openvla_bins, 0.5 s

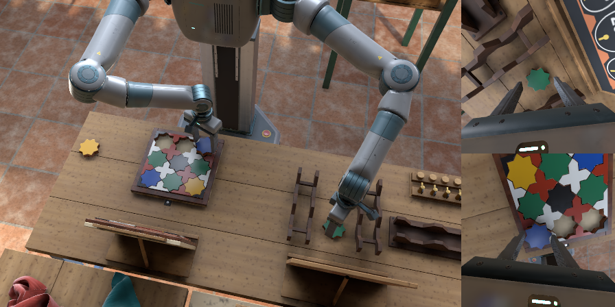R -92 -36 1632, 1 53 85, -82 -48 31, 69. L 346 228 1477, 1 53 85, -60 69 -42, 85. Base. Camera 1429, -1 -53 -85

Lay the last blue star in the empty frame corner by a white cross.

127 135 138 129 127 129 117 128 136 140 128 128 128 168 128 128 128
